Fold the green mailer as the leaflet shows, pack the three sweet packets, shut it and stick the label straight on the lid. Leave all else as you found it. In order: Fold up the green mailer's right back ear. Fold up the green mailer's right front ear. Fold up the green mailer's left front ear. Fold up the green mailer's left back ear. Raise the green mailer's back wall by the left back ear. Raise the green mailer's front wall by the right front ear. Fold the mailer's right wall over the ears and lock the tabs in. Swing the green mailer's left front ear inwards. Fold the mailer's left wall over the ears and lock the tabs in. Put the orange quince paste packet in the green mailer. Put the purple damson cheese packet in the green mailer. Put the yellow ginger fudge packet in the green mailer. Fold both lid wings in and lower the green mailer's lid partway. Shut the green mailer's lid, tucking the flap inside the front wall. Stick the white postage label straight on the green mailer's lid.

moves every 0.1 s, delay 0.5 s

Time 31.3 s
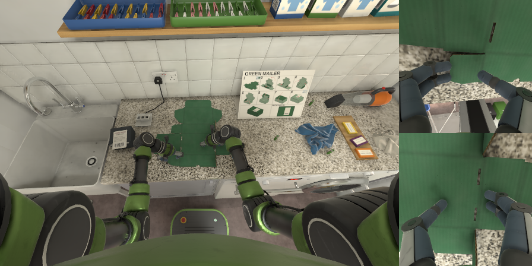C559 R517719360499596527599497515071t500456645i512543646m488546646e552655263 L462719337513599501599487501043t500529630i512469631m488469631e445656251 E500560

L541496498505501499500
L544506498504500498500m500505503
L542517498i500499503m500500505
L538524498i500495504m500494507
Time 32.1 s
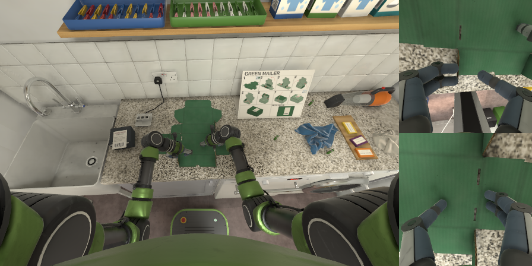C559 R517719360499596528599497515071t500456645i512543646m488545645e552655263 L476708337513599510599487499030t500529630i512481626m488483624e444656246 E500560

L509516500m500496500
hold
hold
hold
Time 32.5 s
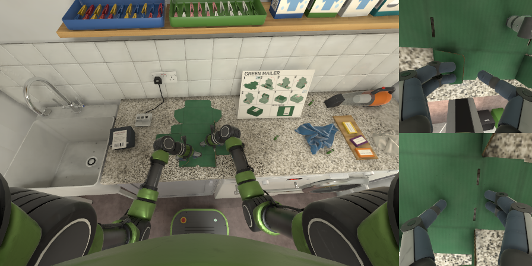C559 R517719360499596527599497515071t500455645i512543646m488545645e552655263 L487716336514599510599486499036t500529630i512475630m488476631e444656247 E500560

hold
Lm500500504
hold
hold
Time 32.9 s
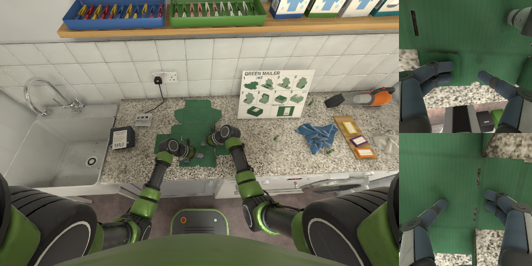C559 R517719360499596528599497515071t500456645i512543646m488545645e552655263 L490721336514598511599486499040t500529630i512472631m488471629e445656248 E500560

L500501501499500500500m500501505
L494482504495500500500
L486461510491500499500
L470450520491500499500m500501502
L456453528m500501500
L449468539496500500500m500501498
L448482549m500500497
L451496558
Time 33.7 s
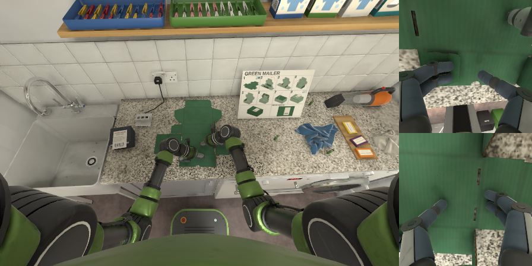C559 R517719360499596528599497515071t500456645i512543646m488545645e552655263 L490720336513599509599487499040t500529630i512472631m488471632e445656249 E500560

L457505564
L463511567
L469515569
L477517568
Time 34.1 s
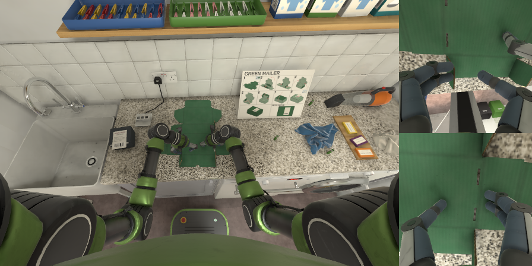C559 R517719360499596527599497515071t500455645i512543646m488545645e552655263 L478705344515599501599485500040t500529630i512472631m488472633e445656258 E500560

L484518566
L491524550
L496532530
L500530511
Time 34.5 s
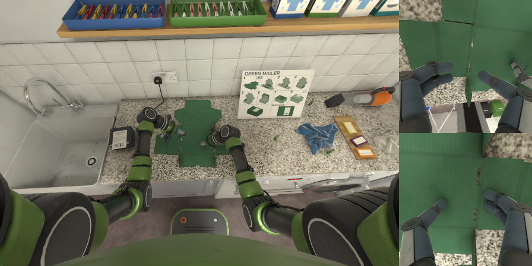C559 R517719359499596527599497515071t500455645i512543646m488545645e552655263 L464706364515599500599485500040t500529630i512472631m488472631e443651278 E500560

L501520502
hold
L501503500
hold
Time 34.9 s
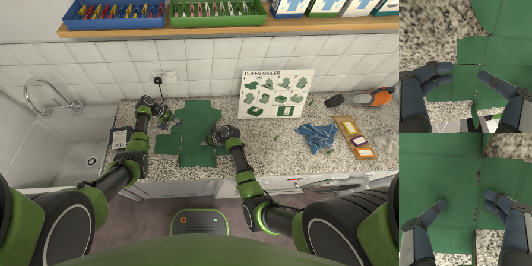C560 R517719359499596527599497515071t500455645i512543646m488545645e552655263 L457712385515599499599485500040t500529630i512472631m488472631e439638302 E500560

hold
hold
L502507500
R502517494 L504512500
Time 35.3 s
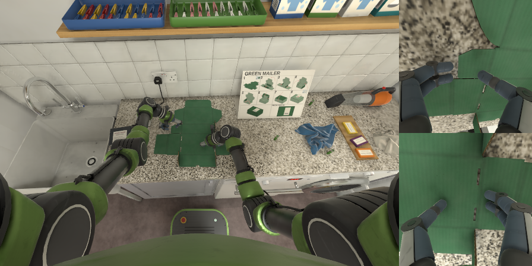C560 R517719359499596527599497515071t500455645i512543646m488545645e552655262 L457720388514599500599486500040t500529630i512472631m488472631e439633309 E500560

L509512500
L514507500
L513503500
hold
L504499499
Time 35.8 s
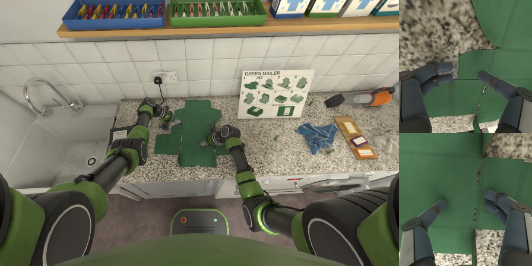C560 R517719359499596527599497515071t500455645i512543646m488545645e552655263 L457720388514599500599486500040t500529630i512472631m488472631e439633309 E500560

L503498499m500503500
L503497499i500503499
L503496500i500504499m500504499
L503495500m500505499
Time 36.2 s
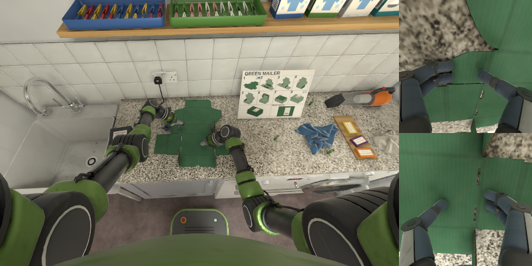C560 R517719359499596527599497515071t500456645i512543646m488545645e552655263 L460723388514599500599486500041t500529630i512471631m488471631e440631312 E500560

L504494500i500505498
L504493499i500506498m500506498
L505492499501500500500
L505491499i500507498m500507498
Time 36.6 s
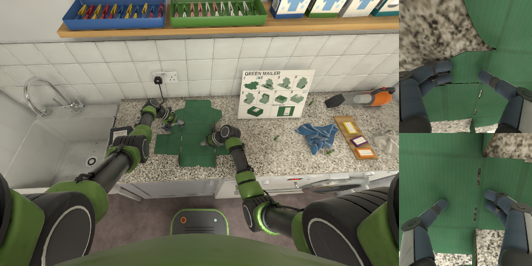C560 R517719359499596527599497515071t500456645i512543646m488546645e552655263 L461723388514599500599486500043t500529630i512469631m488469631e441632311 E500560

L507490499501500500500i500507498m500507498
L509489499502500500500m500508498
L511487499502500500500i500507498
L515485498503500500500i500508497m500508498
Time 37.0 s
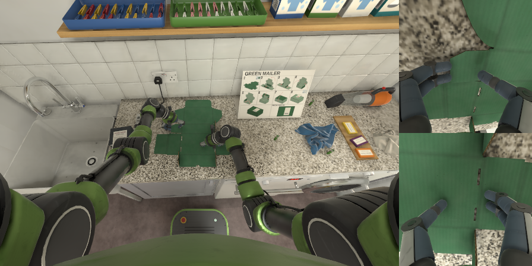C559 R517719359499596527599497515071t500456645i512543646m488546645e552655263 L461721388514599500599486500043t500529630i512469631m488469631e441633310 E500560

L520483498503500500500m500508498
L528483497504500499500m500508498
L535486497504500499500i500507498m500508499
L541495497504500499500m500507501
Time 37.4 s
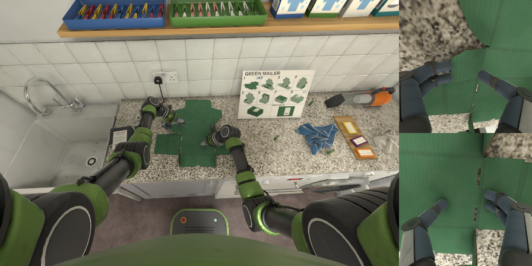C559 R517719359499596527599497515071t500456645i512543646m488546645e552655263 L462717388514599502599486500042t500529630i512470631m488470631e442636306 E500560

L544506497504500499500
L542518497i500500502m500500505
L538525497i500496503m500496506
L532526499i500494502m500493505
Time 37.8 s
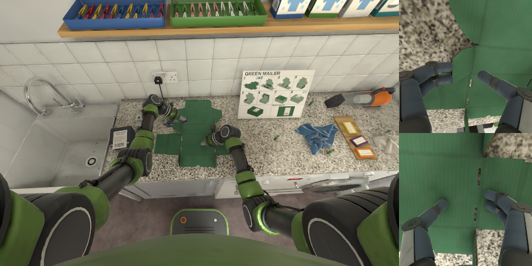C559 R517719360499596527599497514071t500457645i512543646m488546645e553655263 L466711389513599506599487500039t500529630i512472629m488472628e444639302 E500560

L527523500m500494503
L520523500i500496501m500494502
L515522500m500495501
L508516500m500497500
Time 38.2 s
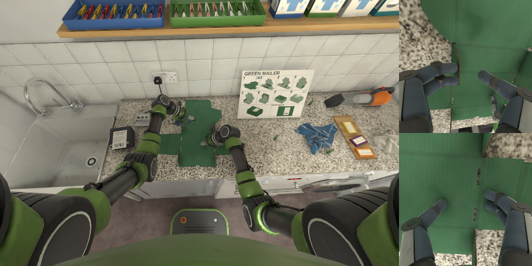C559 R517719360499596528599497515071t500455645i512543646m488545645e552655263 L479710388513599510599487499032t500529630i512479628m488481627e448641299 E500560

Lm500498499
L502506499500500500500
Lm500499502
hold
